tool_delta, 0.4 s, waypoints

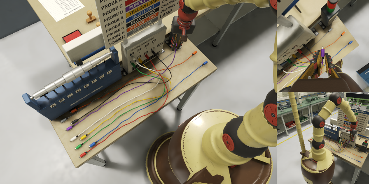R 202 780 597, 0 100 6, 100 0 -4, 12. Camera 986, 2 92 40, 100 -2 0

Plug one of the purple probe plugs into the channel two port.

R450425489504500450488
